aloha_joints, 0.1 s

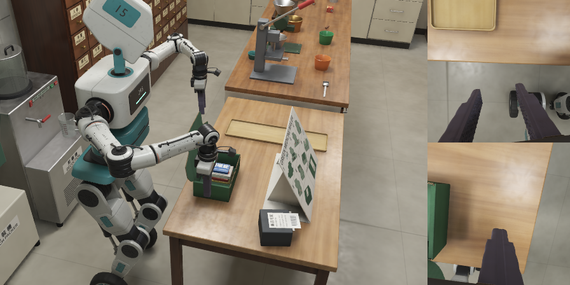R joints 95 47 -91 92 93 -93 -136, 499 -258 943, 0 0 -100, 1 -100 0, 0. L joints 83 82 -73 136 93 -96 65, 317 317 948, 7 1 -100, 18 -98 0, 52. Torso joints 341. Base. Camera 812 -1442 2033, -20 79 -58, 97 25 2
[1.457, 1.427, -1.283, 2.381, 1.624, -1.674, 1.132, 0.41, 1.660, 0.826, -1.586, 1.611, 1.631, -1.618, -2.366, 0.00, 0.341, 0.000, 0.000, 0.000]

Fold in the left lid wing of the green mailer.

[1.455, 1.413, -1.285, 2.371, 1.621, -1.679, 1.136, 0.41, 1.657, 0.827, -1.586, 1.603, 1.630, -1.615, -2.376, 0.00, 0.341, -0.017, -0.001, 0.037]
